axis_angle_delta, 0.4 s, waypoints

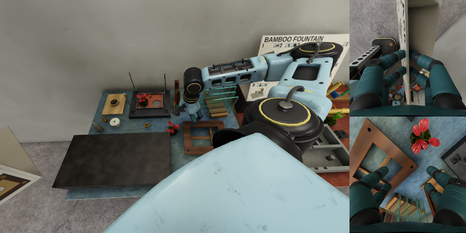R 320 -311 126, 0 0 -100, 100 6 0, 67, tips 19 -42 130, 19 41 131, -19 42 131, -19 -41 131. L 442 421 513, 0 0 -100, 100 0 0, 0, tips 19 4 130, 19 -10 130, -19 -9 130, -19 5 130. Base. Head -41 57. Camera 106 -45 642, 41 -36 -84, -65 -76 0

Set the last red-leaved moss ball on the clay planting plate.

right position: 0.4 1.3 1.1; rotation: 0.00 0.01 1.00 7.7; gripper: 6.7; thumb: 0.0 0.0 0.0; index: 0.0 0.0 0.0; middle: 0.0 0.0 0.0; ring: 0.0 0.0 0.0
left position: -0.1 -0.1 0.2; rotation: 0.00 -0.98 -0.20 0.1; thumb: 0.0 -0.7 -0.3; index: 0.0 1.5 -0.8; middle: 0.0 1.9 -1.1; ring: 0.0 -1.4 -0.8
base: 0.0 0.0 0.0
head: 0.1 0.0
